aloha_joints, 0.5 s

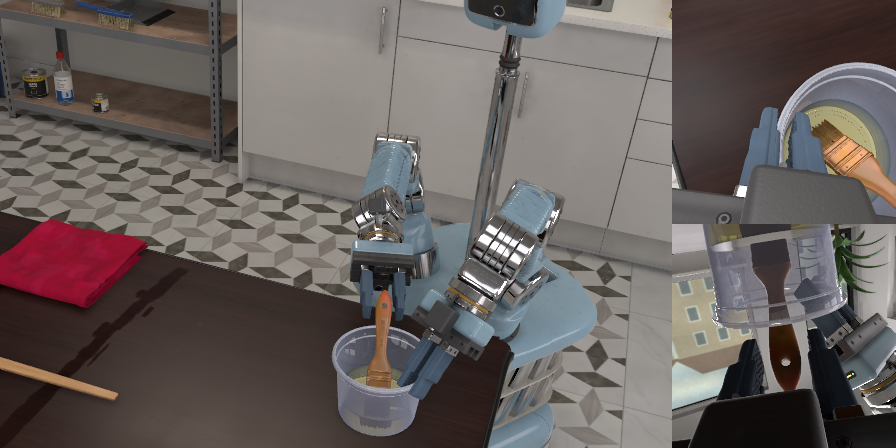R joints -57 60 -14 43 38 15 139, 565 420 910, 52 84 -16, -85 52 -3, 37. L joints 12 22 -23 45 10 65 -27, 607 557 886, 66 11 -74, 17 -99 0, 12. Torso joints 239. Camera 1167 1183 1625, -48 -71 -51, -85 52 6
[0.210, 0.387, -0.396, 0.793, 0.172, 1.131, -0.478, 0.12, -1.001, 1.055, -0.246, 0.754, 0.662, 0.261, 2.420, 0.39, 0.239]

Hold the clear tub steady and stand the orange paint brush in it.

[0.209, 0.388, -0.397, 0.791, 0.171, 1.133, -0.477, 0.10, -1.000, 1.049, -0.241, 0.763, 0.662, 0.257, 2.415, 0.44, 0.239]
